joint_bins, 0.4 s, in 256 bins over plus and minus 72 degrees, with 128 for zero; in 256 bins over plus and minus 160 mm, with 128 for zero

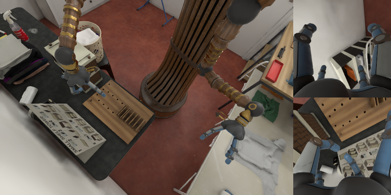R joints 19 87 -111 68 95 -70 20, 801 -85 986, -1 -1 -100, 87 48 -1, 27, tips 0 -23 163, 146 0 158, 0 23 163, -143 0 160. L joints 26 -8 50 123 53 -86 -21, 380 665 999, 81 14 -57, -40 -59 -70, 195, tips 0 110 179, 110 0 179, 0 -110 179, -110 0 179. Torso joints 478. Base. Camera 823 462 1803, -34 -29 -90, -80 60 10

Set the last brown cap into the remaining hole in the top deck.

120 111 124 108 122 139 120 35 128 128 128 128 128 128 128 128 128 128 128 128 128 128 128 128 128 128 128 255 128 128 128 128 128 128 128 128 128 128 128 128 128 128 128 128
